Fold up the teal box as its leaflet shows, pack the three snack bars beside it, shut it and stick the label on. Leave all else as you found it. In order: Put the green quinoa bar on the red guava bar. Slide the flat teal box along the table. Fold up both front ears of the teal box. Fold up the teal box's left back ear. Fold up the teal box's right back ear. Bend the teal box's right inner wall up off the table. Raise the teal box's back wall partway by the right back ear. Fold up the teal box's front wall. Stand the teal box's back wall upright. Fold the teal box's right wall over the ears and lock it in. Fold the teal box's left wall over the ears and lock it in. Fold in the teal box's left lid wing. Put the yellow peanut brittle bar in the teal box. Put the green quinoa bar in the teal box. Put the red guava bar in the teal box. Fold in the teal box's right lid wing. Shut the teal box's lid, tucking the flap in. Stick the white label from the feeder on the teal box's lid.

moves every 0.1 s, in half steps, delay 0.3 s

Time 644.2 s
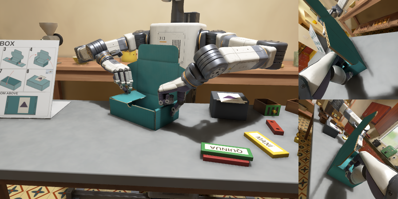C519 R477555442523595480573470438000t516545618i516560624m507544571r490541563l478539557e410528535 L517564407488599507578514439000t516463623i517445624m506455560r490457556l478458551e606518429

R496500499507498507500t500475505i500506500r500499501l501500501 L499530499503500497500
R493496499t500477504i500505500
R494500497496500493500t500487502
R497502497488500483500t500501500
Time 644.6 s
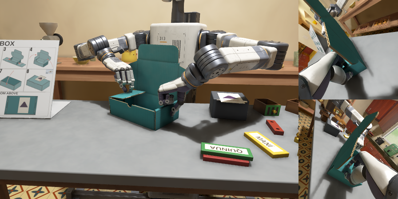C519 R478553441517597484574477437006t515534622i515568625m506544574r490541565l478539559e410525532 L517564406488599508578514438000t516463623i516445624m506455561r490457556l478458551e606518429

R498516496487500482500t500507499
R500524494490500488500i499500500
R503526491
R505522491497500497500i499499501
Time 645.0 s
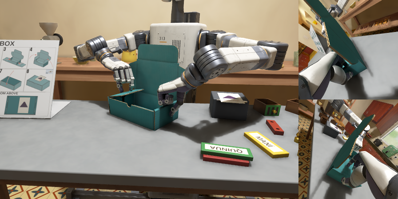C519 R478553442524595479573468439022t515520625i515572625m506544574r490540566l479539559e409528535 L517563406488599508578514439000t516462623i516445624m506455561r490457556l478458551e606518429

Ri500498500
R501508493i500497500
Ri500496500
hold
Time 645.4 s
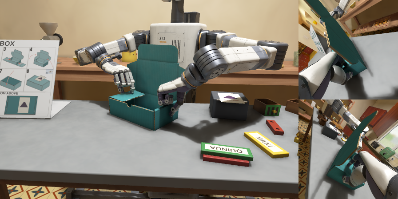C519 R479557441527593476571464440019t515524624i514573626m506544574r490540566l479539559e410531536 L517563406488599508578514439000t516462623i516445624m506455561r490457556l478458551e606518429

Ri500497500
Ri500497499
hold
Rt500503500i501494499
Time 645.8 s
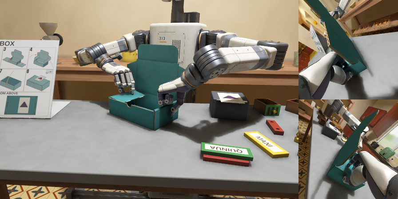C519 R479557441527593476571464440018t515524624i515571626m506544574r490540566l479539559e410532536 L517563406488599508578514439000t516462623i516445624m506455561r490457556l478458551e606518429

R497506497
R497508497503500500500t501520495i503479494m500500498r500501498l500500498
R498508496504500501500t503534487i505466486m500500497r500500497
R497510494503500503500t503527490i505473489m500500497l500500497
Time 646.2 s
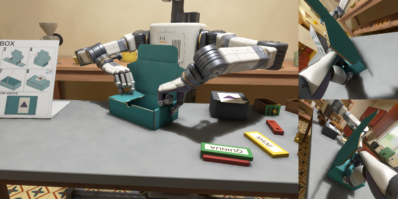C519 R479557441527593476571464440017t515524624i515569625m506544574r490540566l479539559e410532536 L517563406488599508578514439000t516462623i516445624m506455561r490457556l478458551e606518429

R500514494t502521493i502483494m500500497r500500497
R501516496501500501500t501515495i499487495m500500497r500500497l501500498
R501522496i497486494m500500497l501501498e501498496
R500530494t501513496i501486495m500500497r500500497l501501498
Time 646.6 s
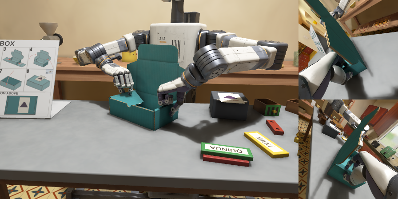C519 R478558441526594477572465439004t517532623i521559624m506544571r491540563l479539557e410532536 L517564406488599508578514439000t516463623i517445624m506455561r490457556l478458551e606518429

R500534494t501506499i501490497m500500497l500500498
R500538497t501501501i501494499m500500497r499500497l500500498
R501536496t500497502i500497499m500500497r499501498l500500498
Rt500495502i500498499m500501498
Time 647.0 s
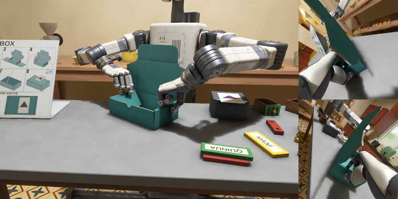C519 R478559441526594477572466439001t515536621i516561624m506544567r491540560l479540554e410531536 L517563406488599508578514439000t516463623i516445624m506455561r490457556l478458551e606518429

Rt500493503i500498500r500502499l500501499
Rt501494503m500501501r500502500l500501500
Rt501498502i501492498m500500501
Rt502502501i502489497r500501500
